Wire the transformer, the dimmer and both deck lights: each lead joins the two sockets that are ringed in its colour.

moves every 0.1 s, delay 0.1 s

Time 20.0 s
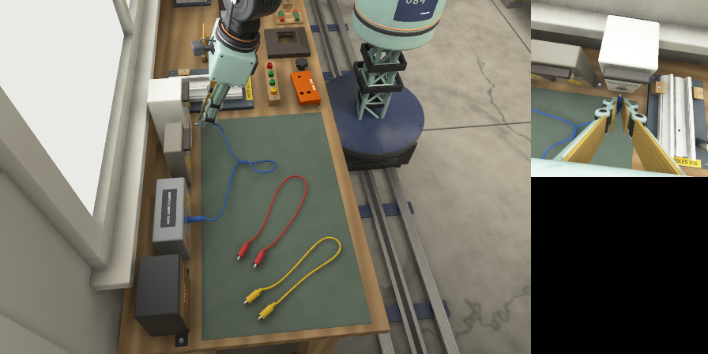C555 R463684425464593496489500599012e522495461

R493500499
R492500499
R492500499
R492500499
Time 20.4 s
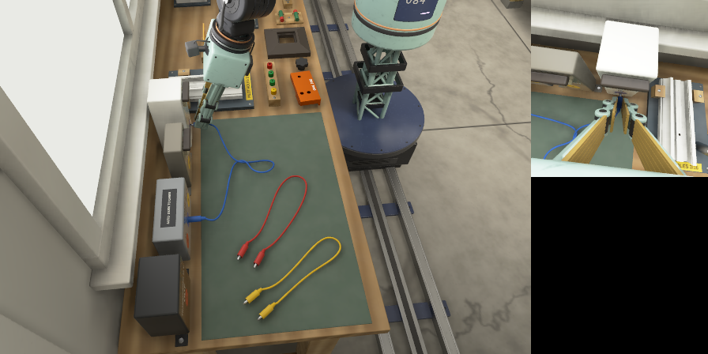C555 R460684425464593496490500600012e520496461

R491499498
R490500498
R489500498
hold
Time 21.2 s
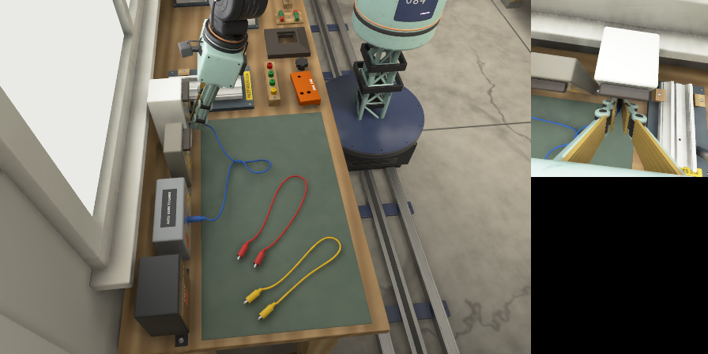C555 R457684425465594496490500599012e519496462

hold
hold
R499500500
R501500500500500501515
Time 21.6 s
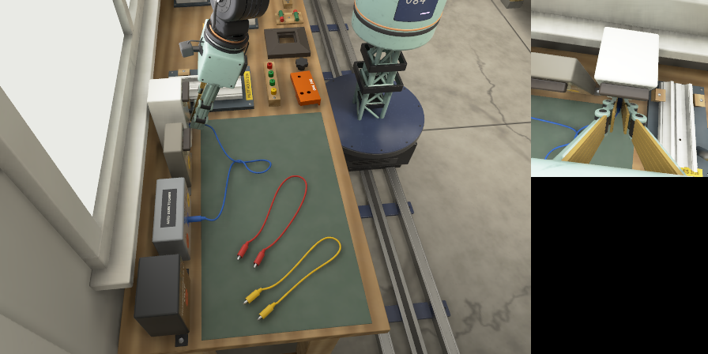C555 R457684425465593496490501600012e519496462

hold
hold
hold
R501499500
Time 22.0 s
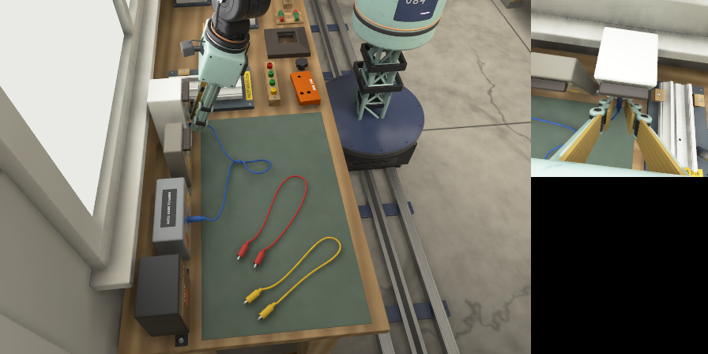C555 R457684425464593496490501600027e519496462

R506492496
R512485489
R519481474501498500500
R524483459501496500500
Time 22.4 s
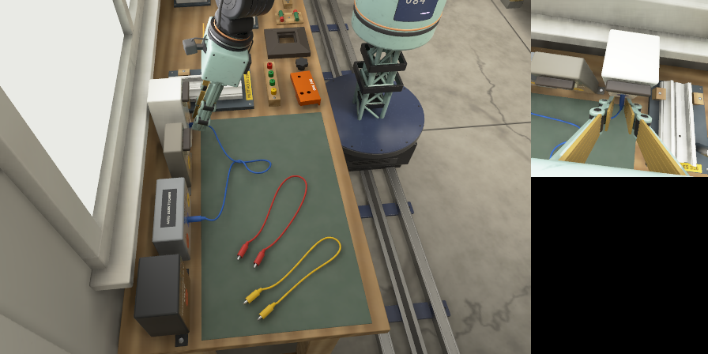C555 R460681422464593496490501599027e522494461

R527487449501494500500
R525490445500492500500
R523494445499491499500
R522496444499490499500
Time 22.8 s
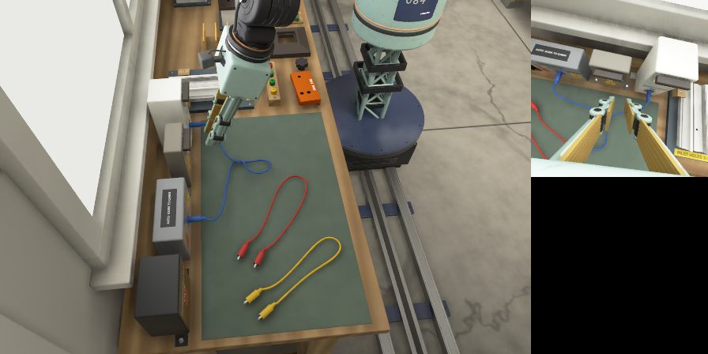C555 R471674402464593494481499598027e534492453

R521497443499488500500
R520498443499487500500
R519499444498487500500
R519500443498487500500
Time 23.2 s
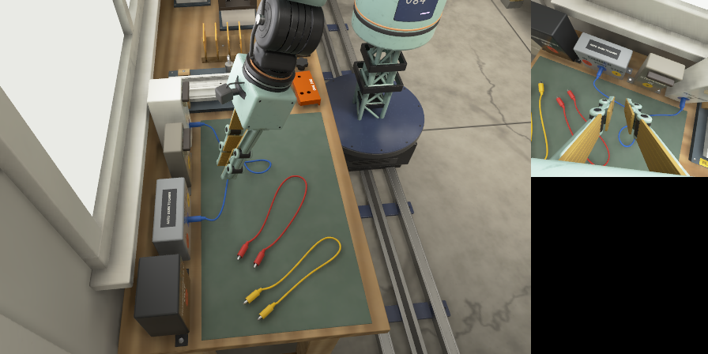C555 R481673378466593489466498594027e543496444

R519501443498487500500
R518502442498487500500
R517502443498488500500
R517504443498488500500
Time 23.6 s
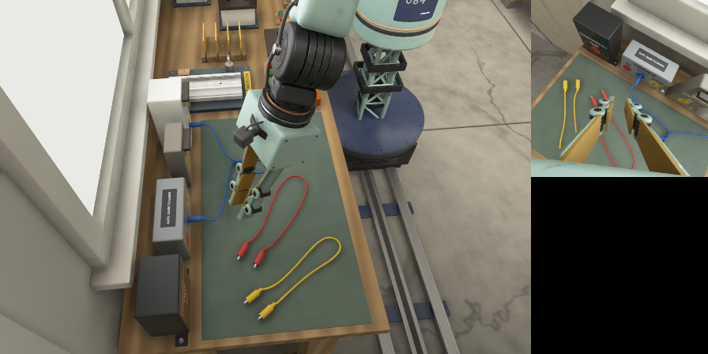C555 R490673353469594483449498586027e549504435

R517504443498489500500
R516505443497490500500
R515507446497491500500
R513508452497493500500
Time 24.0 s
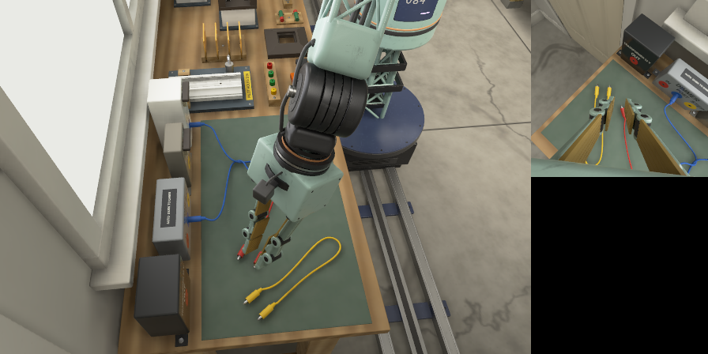C555 R498675328473594479436499577027e555516426

R509507464497495501500
R504506478
R501503490
hold
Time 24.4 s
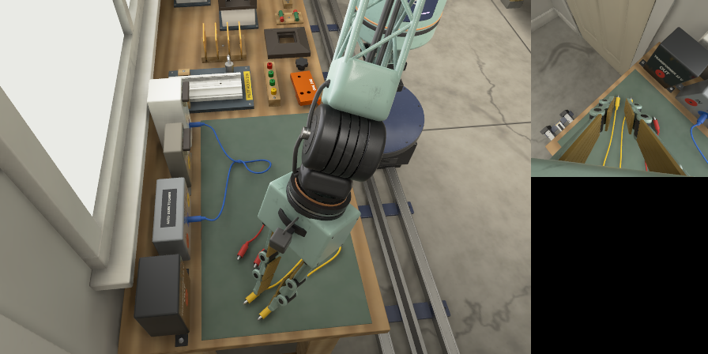C555 R503678312474594477431499572027e558527419

hold
hold
hold
hold
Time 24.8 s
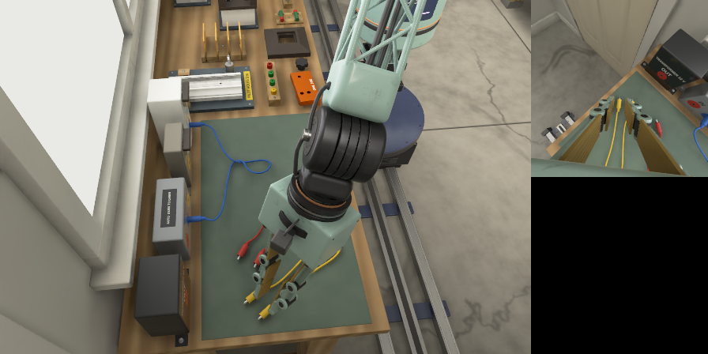C555 R503678311474593475431500572027e558526420

hold
R499500501
hold
hold
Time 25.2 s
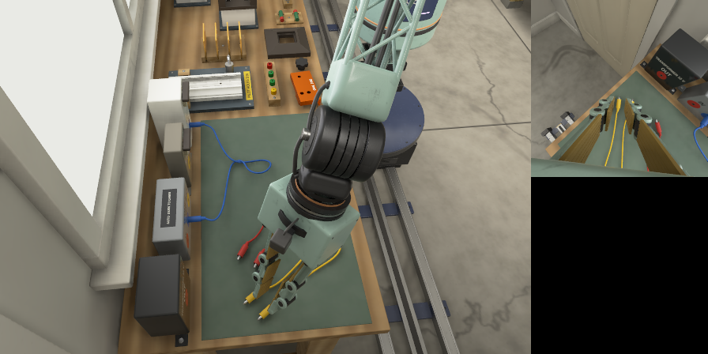C555 R502678312474593475431500572027e558526420

hold
R500506500
R500512500
R500521499
R500525500
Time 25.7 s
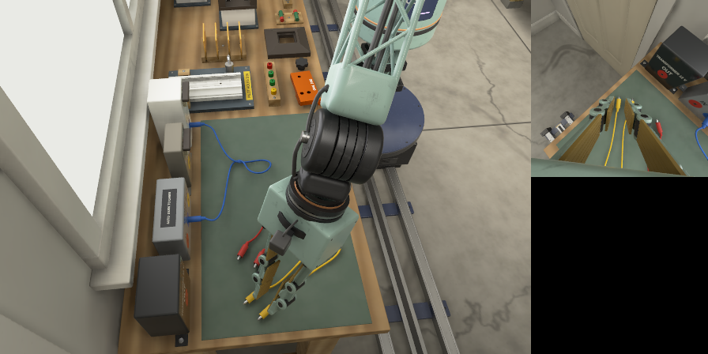C555 R502681312474593475431500572027e557528419

R500526500
R500521500500500500500
R500513500
R500509500
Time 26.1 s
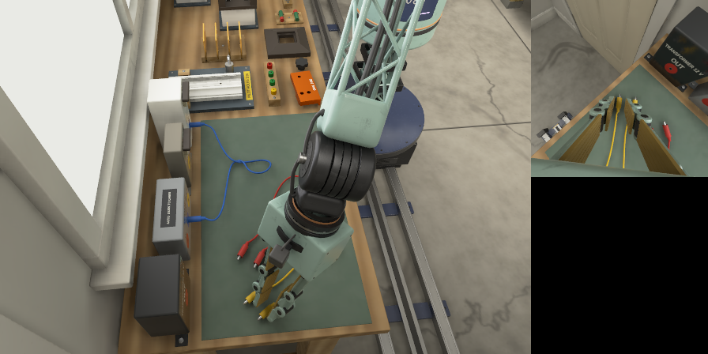C555 R502691312474593475431500572027e556535417

R500503500
hold
hold
R500500500500499500473
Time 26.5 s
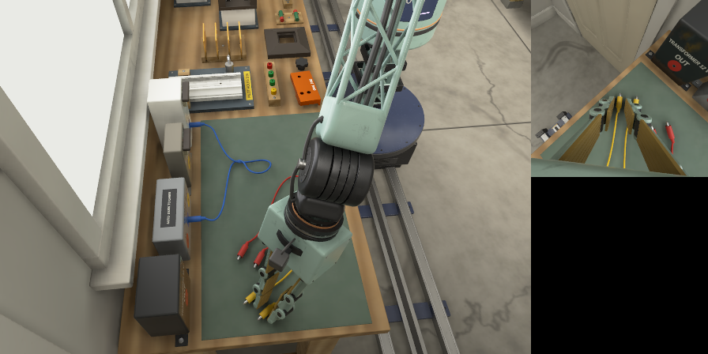C555 R502693312474593475431500572027e556537416

hold
R500500500500500500500
hold
R500500500
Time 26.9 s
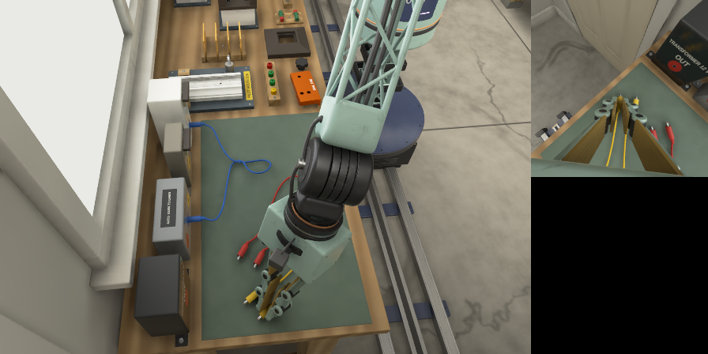C555 R502693312474593475430500572012e556537416

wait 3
R499491501
R498480505500501500500
R496468515500503500500
R494464527501507499500
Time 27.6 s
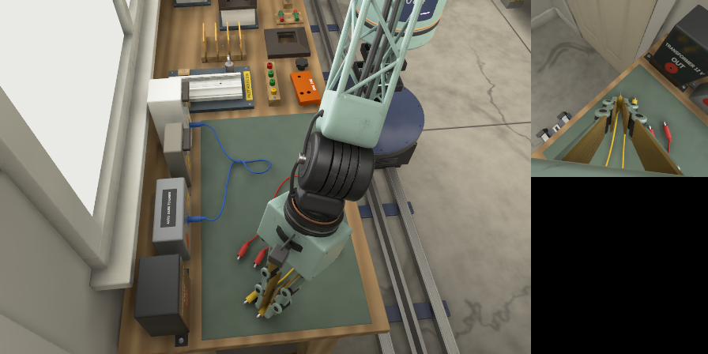C555 R502689312474593474431500572012e556533417

R491467537501511499500
R488474544502513499500
R485485547502515500500
R483490549502517500500
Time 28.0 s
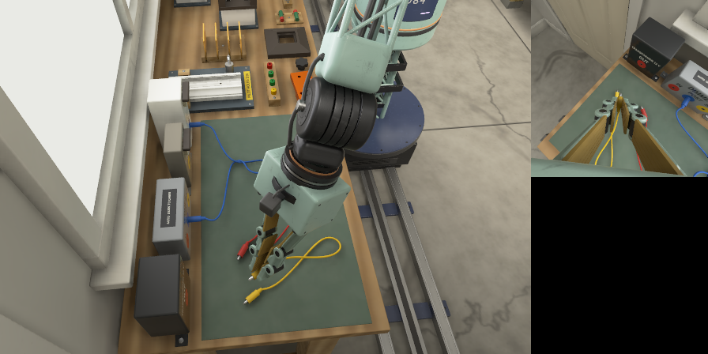C555 R498676327471593477441502581012e556515426

R483495549502518500500
R482500550503518500500
R479505548503518500500
R477511547503517500500
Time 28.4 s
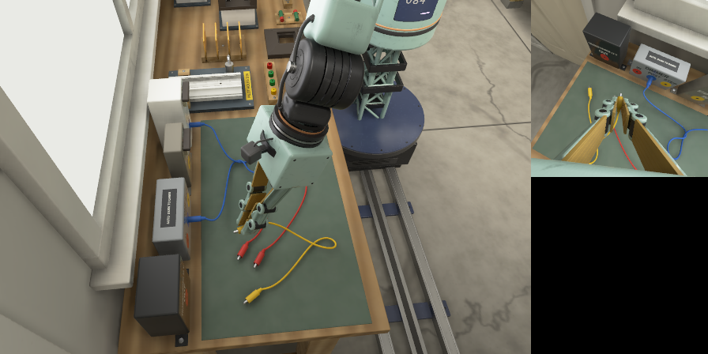C555 R491672348466593484463502593012e552506433

R473516543502515500500
R470520537501513500500
R469521525501510500500
R470518513501506500500
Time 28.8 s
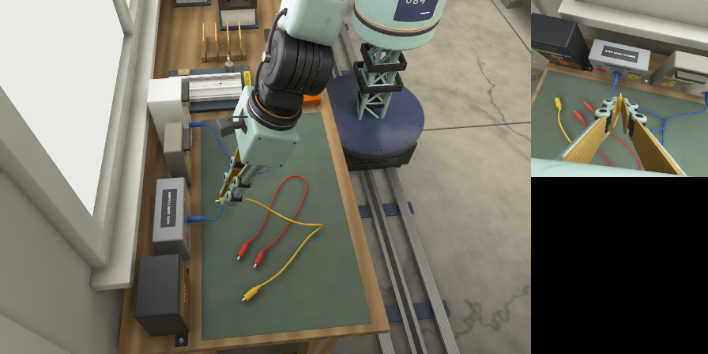C555 R480678366465593493484501599012e544507436

R476511504
R485506500
R493502499500500502500
hold
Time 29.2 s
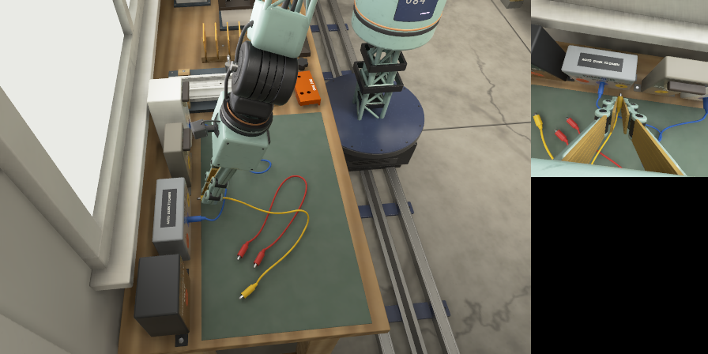C555 R470684370465594496489500599012e537513436

hold
hold
hold
hold
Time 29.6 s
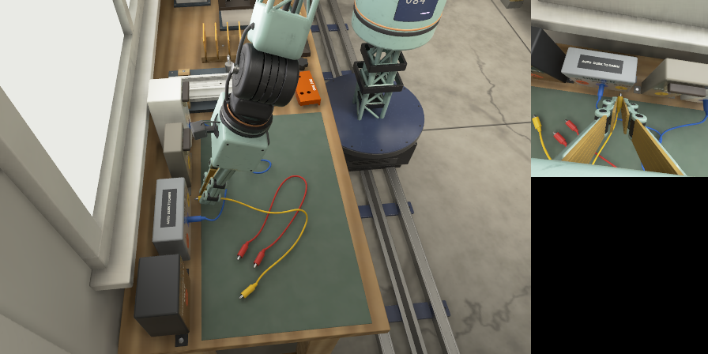C555 R469684369464593496489500599012e537513436

R501499499
hold
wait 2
R497501500500500499500
R493501499500500498500
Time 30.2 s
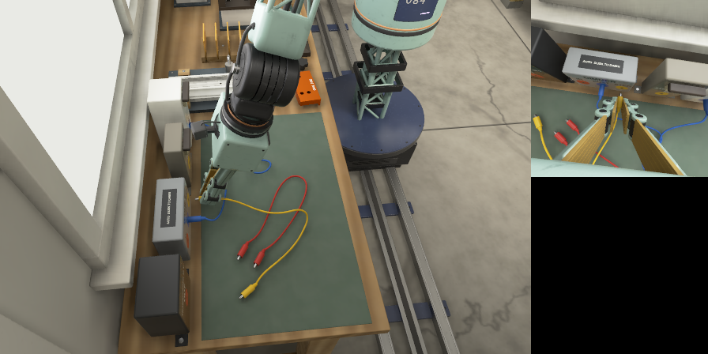C555 R469684369464593496489500599012e537513436

R491501499500500498500
R492500500
R492500500
R492500500
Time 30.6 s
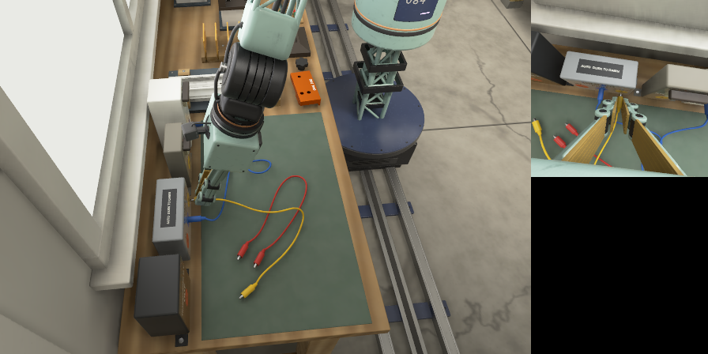C555 R466684369466594496489500599012e535515437

R492500499
R491500499
R490500499
R489500499
